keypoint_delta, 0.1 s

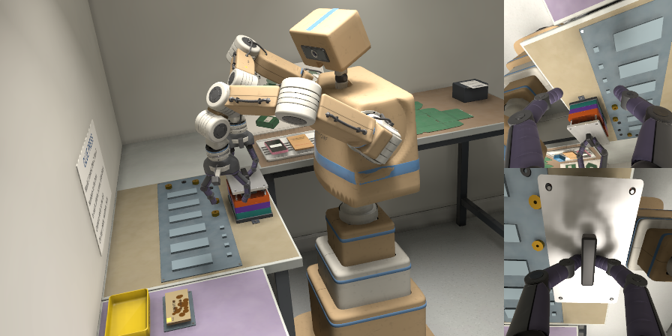R -111 689 1596, 1 100 0, 98 -1 18, 11, tips 0 -14 145, 0 14 146. L -142 628 1294, 2 97 24, -99 0 10, 68, tips 0 43 146, 0 -42 147. Base. Camera 810, -5 39 92, 99 12 0

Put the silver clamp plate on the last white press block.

R500504500511500502489500498t500525486i500464478 L500500500496500501505500500t500501500i500500500 B500500500
